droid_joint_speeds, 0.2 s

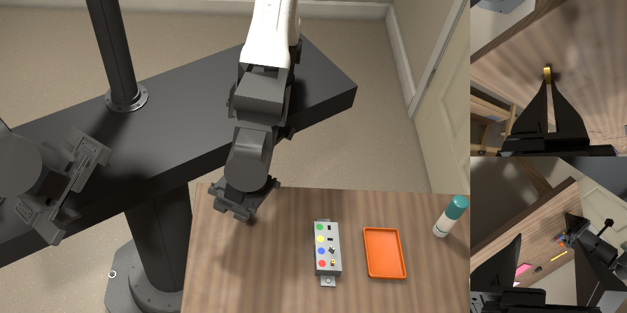R joints 20 -20 119 58 62 5, 243 -145 186, 16 56 -81, -39 79 47, 75. L joints 42 11 125 25 85 -16, 300 81 20, 18 -29 -94, 85 52 0, 7. Camera 652 -153 708, -53 31 -79, 50 86 0

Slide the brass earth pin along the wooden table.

[0.00, 0.00, 0.00, 0.00, 0.00, 0.00, 0.00, -0.06, 0.07, -0.11, 0.23, -0.39, -1.24, 0.96]
